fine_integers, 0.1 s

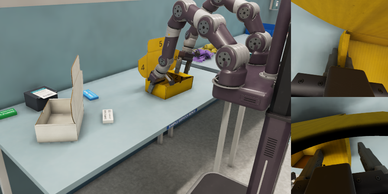R 458 -145 88, 5 29 -96, -15 -94 -29, 86. L 522 81 23, 43 -7 -90, -15 -99 0, 13. Base. Camera -254 1195 601, 54 -73 -42, -80 -60 3
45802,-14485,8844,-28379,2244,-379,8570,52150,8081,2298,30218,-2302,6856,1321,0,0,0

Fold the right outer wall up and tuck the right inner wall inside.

46141,-12598,8868,-28921,2342,-805,5661,52231,8046,1792,30102,-2297,7215,26,-3,-6,-3
